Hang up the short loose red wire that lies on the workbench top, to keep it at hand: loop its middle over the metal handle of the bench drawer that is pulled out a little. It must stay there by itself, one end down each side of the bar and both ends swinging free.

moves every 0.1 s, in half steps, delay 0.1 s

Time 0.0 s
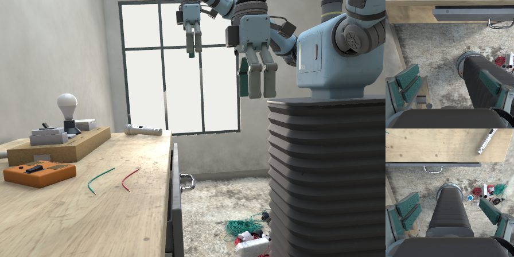C508 R500473480500600500494500600120e551435507 L527506388500600500494500600120e580419391

hold
L500498500
L497494492500502504500
L492488479500506511500
L489482466500510515500
L486476454499512522500
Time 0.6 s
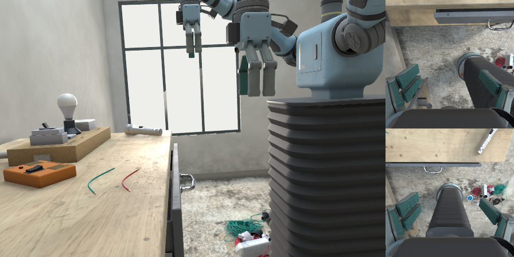C508 R500473480500600500494500600120e550435507 L526504385495600500497500600120e584420387

L481470441498514530500
L478468431496516533500
L477468424494520539500
L475468419489522543500
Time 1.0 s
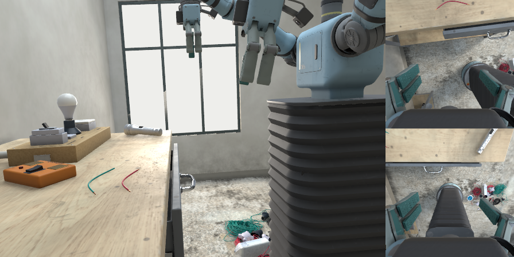C508 R500473480500600500494500600120e550435507 L522498372473596502509501600120e597427375

L472472415485520548500
L468478415481520551500
L461484421479520552500
L455490434478516549500
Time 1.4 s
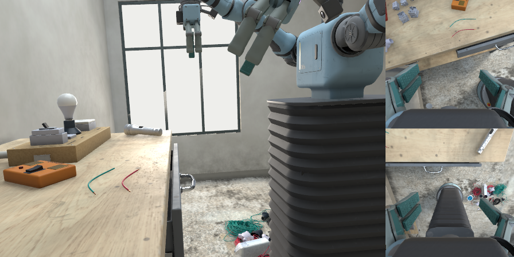C508 R500473480500600500494500600120e550435507 L516493354441581500523516596120e610449363

L443494446474514552500e504646477
Re502498501 L430500460473510549500
L423506472478502543500
L418520478490490533500
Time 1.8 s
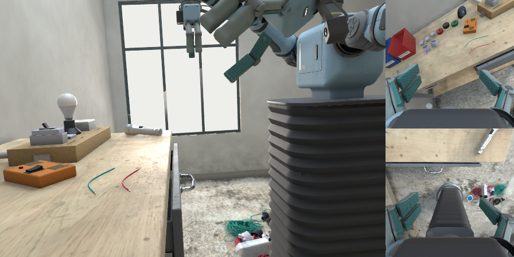C508 R500473480500600500494500600120e550435507 L504492343416554497523540589120e606480361

L415542484505480522500
L415566495521472507500
L416588515533470495500
L417598544540470485500
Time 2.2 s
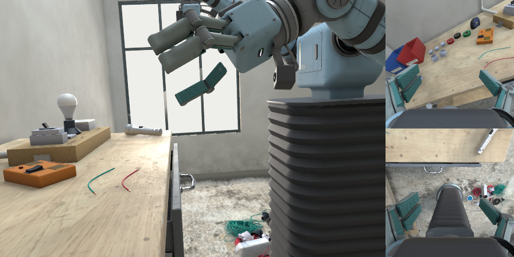C508 R500473479500600500494500600120e550435507 L486503341412546489506533594120e585499373

L420590571538474478500
L427576594536480474500
L436560609529486474500
L447542608522492475500
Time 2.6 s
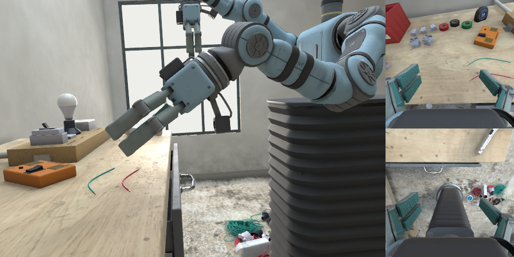C508 R500473480500600500494500600120e550435507 L469522357422562491493506600120e564502390

L457526601516494479500
L470514585512496483500
L480508563508500488500
L489504539503500493500
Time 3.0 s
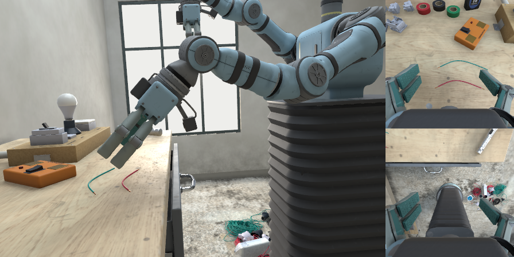C508 R500473480500600500494500600120e550435507 L461527376432573495490497599120e555499400

L496500518502500496500
hold
hold
L498504499501500498460
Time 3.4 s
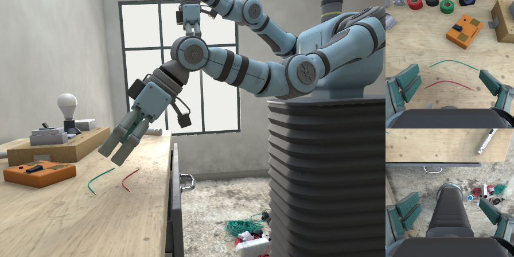C508 R500473480500600500494500600120e550435507 L459527381434575496490496599120e553497403

L491520496502494496460
L485534493501490494460
L489538495500492496460
L498534499500496496460
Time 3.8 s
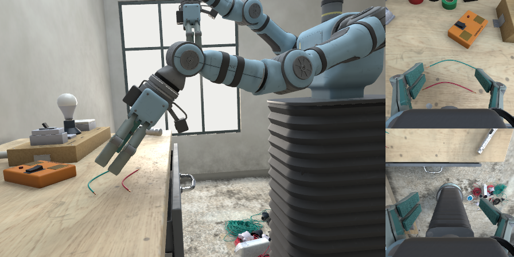C508 R500473480500600500494500600120e550435507 L458532380437577495486495599097e550493404

L514524504502500490466
L528514510504504482500
L539512520505508474500
L546512525506510468500
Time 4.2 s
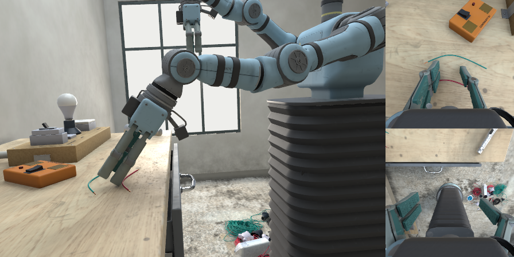C508 R500473480500600500494500600120e550435507 L461536381444583496486495599045e549490405

L547512532506512468500
L546512538505514469500
L543512546504516471500
L537512550505516474500
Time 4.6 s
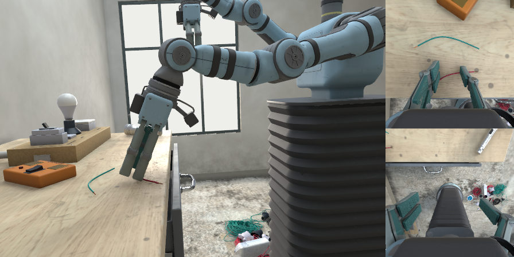C508 R500473480500600500494500600120e550435507 L470537388463593502495496600045e547488407

L530512555504516476500
L526512555505516480500
L518510557505516485500
L513510550506514487500
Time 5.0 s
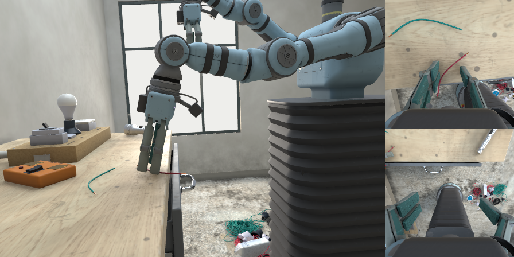C508 R500473480500600500494500600120e550435507 L475537398478597505506496600046e545487412

L509510533
hold
L502508505
hold
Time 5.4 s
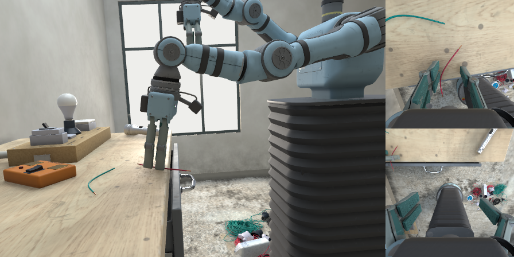C508 R500473480500600500494500600120e550435507 L476538403482598506510496599046e545487414

hold
L507502494498512495474
L516496483491524491500
L519494473487528490500
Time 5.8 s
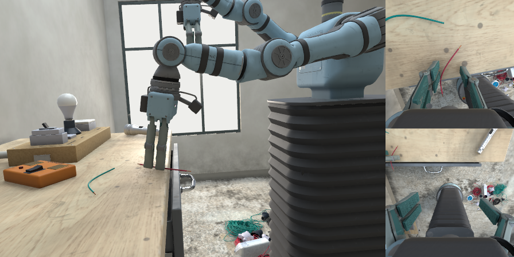C508 R500473480500600500494500600120e550435507 L477538402485599506517497599040e544485414

L519498473485528489484
L514508482490520493500
L505516494495508498500
hold
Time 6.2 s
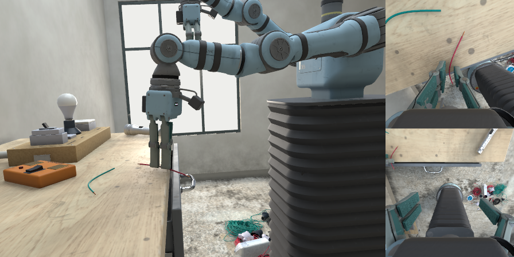C508 R500473480500600500494500600120e550435507 L481538398491600500533503594018e544483414

R499500502 L500506500
L500506500500500500482
hold
hold
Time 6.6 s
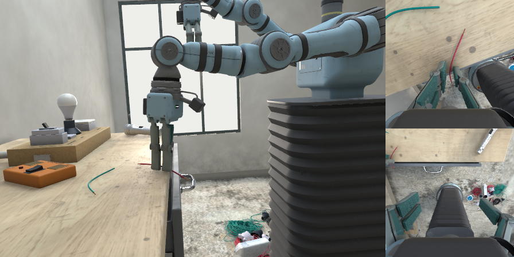C508 R500473480500600500494500600120e550435507 L481539398492600499534504594010e544483414

hold
L501500498
L501492498
L501482498500500504500
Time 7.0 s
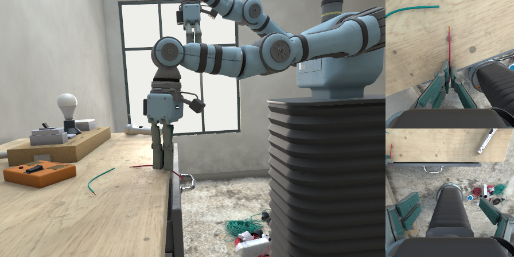C508 R500473480500600500494500600120e550435507 L481539398491600499534504594002e544484414

L504474500503500512500
L508474501505500518500
L510478502504500520500
L507486499504500515500
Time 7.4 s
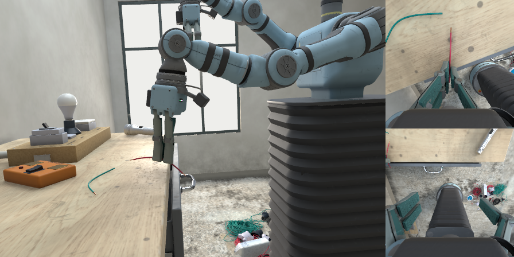C508 R500473480500600500494500600120e550435507 L482534398481598500533506594002e549497411

hold
L500500500
hold
hold
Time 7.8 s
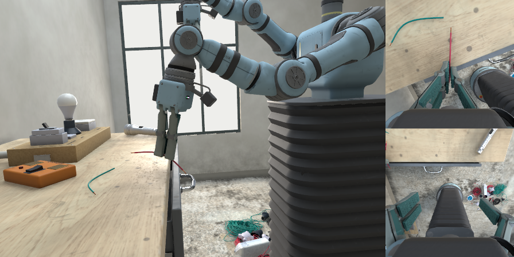C508 R500473480500600500494500600120e550435507 L482533397477597502533506594002e550498410

hold
L511492490506492511500
L524488480512484521500
L541492481517484521500
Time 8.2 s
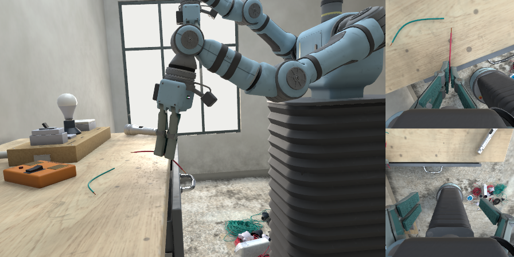C508 R500473480500600500494500600120e550435507 L483532397473596502530506595002e552501408

L558500493517486516500
L574518520513494510500
L582536546508502501500
L582550561505506498500
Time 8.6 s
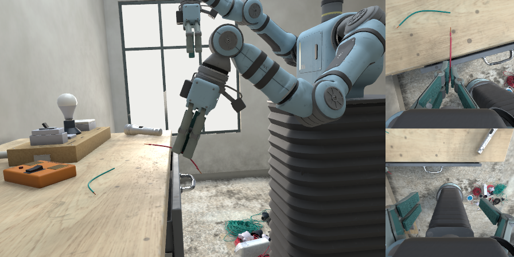C508 R500473480500600500494500600120e550435507 L497533397459591508520500598002e571517397

L573560568506506496500
L557570569
L540580566503502493500
L522592554501498487500
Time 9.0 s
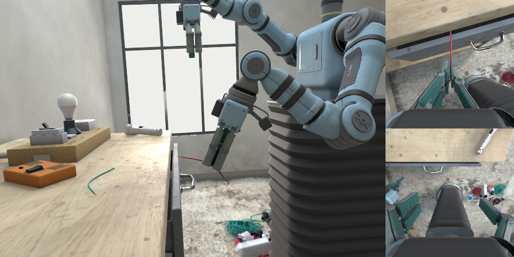C508 R500473480500600500494500600120e550435507 L510545410460591511523498597002e582527400

L511604544501492483500
L503600543498488479500
L501588551498486479500
L498550567497488488500
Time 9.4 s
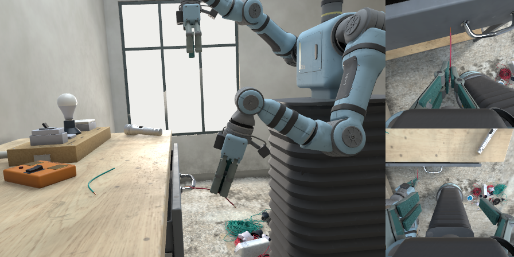C508 R500473480500600500494500600120e550435507 L513566420471595511517494598002e585535416

L494520583498490495500
L491502579499494497500
L494498563
L496500538
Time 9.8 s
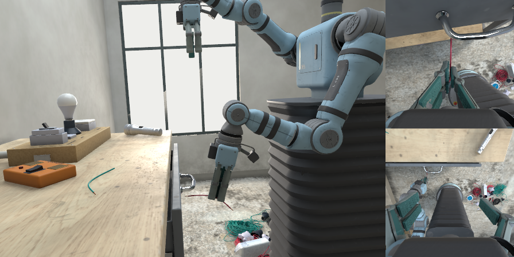C508 R500473480500600500494500600120e550435507 L511573435476597507510495599002e582536434

hold
L500500500
hold
hold
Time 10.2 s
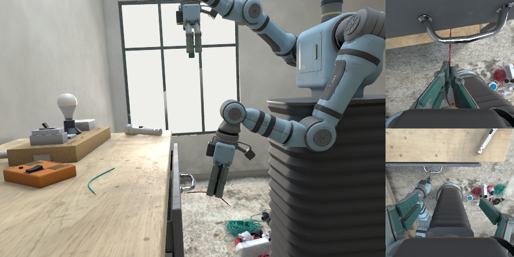C508 R500473480500600500494500600120e550435507 L511573440476597508510495599002e582535439

L500482500500500509500
L500466500503500519500
L497468501502500525500
L493476501501500527500
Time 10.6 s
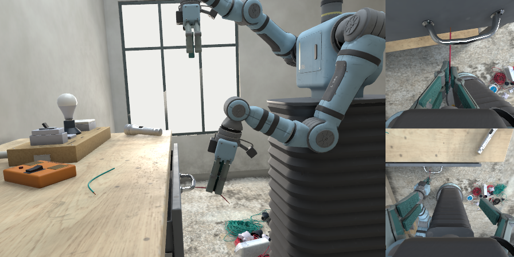C508 R500473480500600500494500600120e550435507 L511568440468594508510495599002e586537439

L488484501502500525500
L483490503502500525500
L479494504503500523500
L479496504502500521500
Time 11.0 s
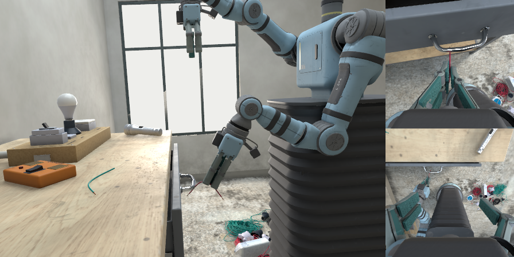C508 R500473480500600500494500600120e550435507 L508565441451587509511495599002e592539440

L482498501502500516500
L486500502501500513500
L490500502500500509500
L495500502
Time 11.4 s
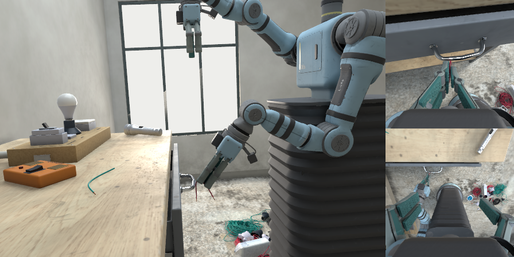C508 R500473480500600500494500600120e550435507 L504565441442581510512496599002e594540439

R500500500
hold
hold
hold
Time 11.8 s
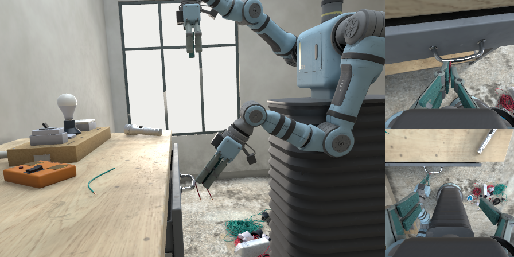C508 R500473480500600500494500600120e550435507 L504565441441580510512496599002e594540440

L497500501501500503500
L497500503500500504500
L496498505501500507500
L496498505501500507500
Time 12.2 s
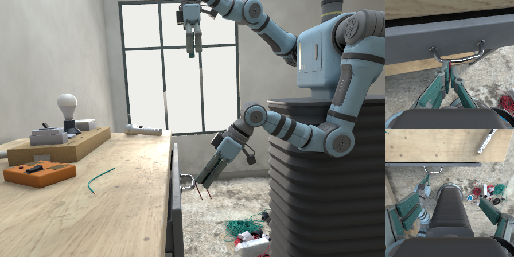C508 R500473480500600500494500600120e550435507 L504565441440579511512496599002e595540440

L497496503501500507500
L497496503500500509500
hold
L497498501500500504500
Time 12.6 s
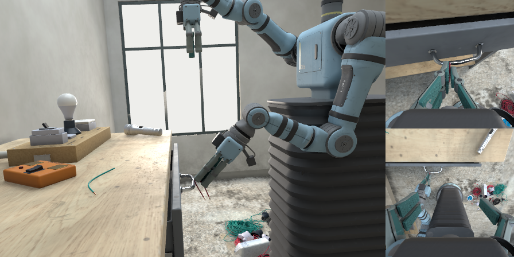C508 R500473480500600500494500600120e550435507 L503564442435576511512496599002e597540440

L497498501500500504500
hold
hold
hold
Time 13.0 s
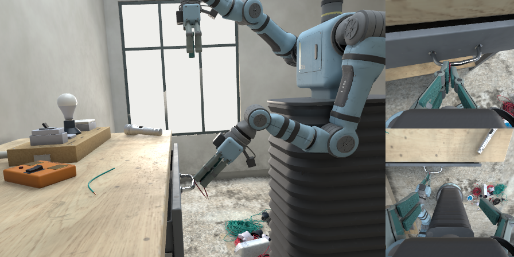C508 R500473480500600500494500600120e550435507 L502564442433574511512496599002e598540441

L502482501503502503500
L504462500504502506500
L502442501505500502500
L496428505506498501500
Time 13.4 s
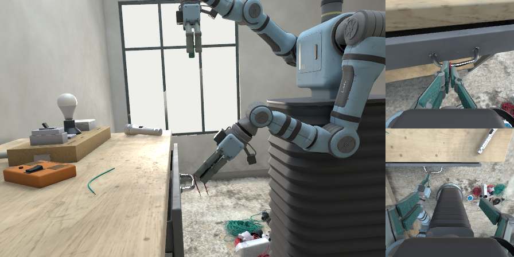C508 R500473480500600500494500600120e550435507 L503560442432572513513495599002e598541440

L487430509507498499500
L475444511507498499500
L470470508506500501500
L471500507506502501500
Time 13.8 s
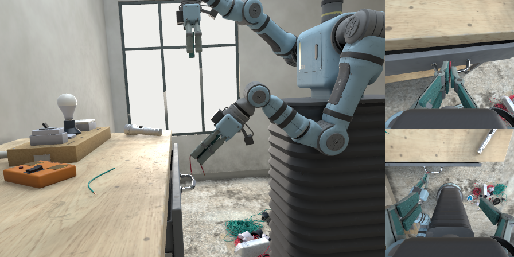C508 R500473480500600500494500600120e551435507 L499545444432571515511490599002e587537440

L482532505
L495556502
L506568501
L513566499
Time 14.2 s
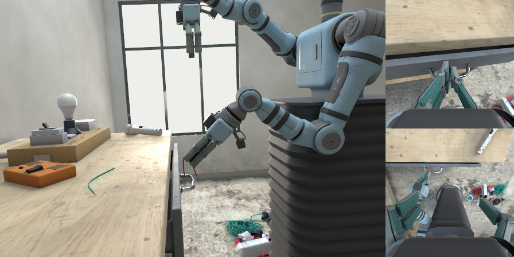C508 R500473480500600500494500600120e551435507 L496551445432571518512487598002e588538439

L518554499
L520540500
L514522502
L506508501
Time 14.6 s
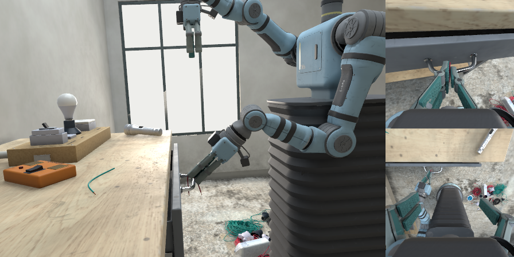C508 R500473480500600500494500600120e550435507 L499563445432571518512487598002e596540439

hold
hold
hold
L500500500500500500510
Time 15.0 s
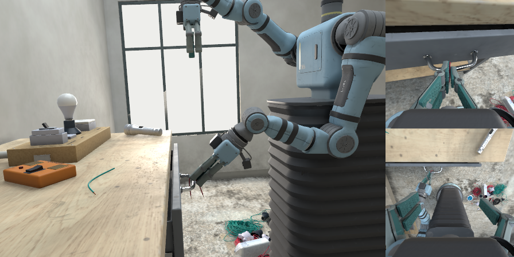C508 R500473480500600500494500600120e550435507 L500564445432571517512487598002e596540439

hold
hold
hold
L502498501500500500504
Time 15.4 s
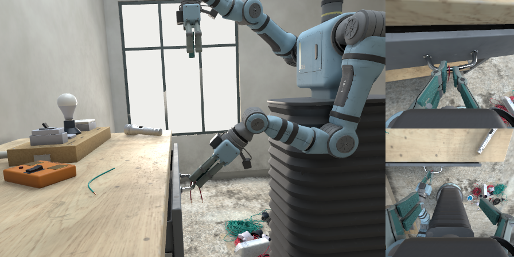C508 R500473480500600500494500600120e550435507 L500564445432571517512487598012e596540439

L509488500
L517476497500500500540
L521468492500500500540
L521462488498500499536
